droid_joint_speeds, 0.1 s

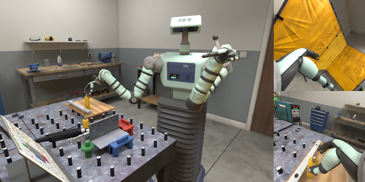R joints 21 17 60 116 24 -109 88, 343 -643 944, 52 -12 -84, -22 -97 0, 53, tips 12 7 105, 18 72 105, 4 72 105. L joints 61 -10 30 135 21 -107 97, 532 259 1267, 88 -46 -8, -47 -88 -5, 81, tips 13 10 103, 18 -89 104, 3 -89 105. Torso joints 250. Base. Camera 1181 337 1313, -81 -51 -28, -53 85 -1

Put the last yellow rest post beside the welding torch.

[-0.08, -0.04, -0.04, -0.11, -0.07, 0.23, 0.01, 0.34, 0.000, 0.000, 0.000, 0.000, 0.000, 0.000, 0.000, 0.000, 0.000, 0.00, 0.00, 0.00, 0.00, 0.00, 0.00, 0.00, 0.00, 0.000, 0.000, 0.000, 0.000, 0.000, 0.000, 0.000, 0.000, 0.000, 0.000, 0.000, 0.000, 0.00]
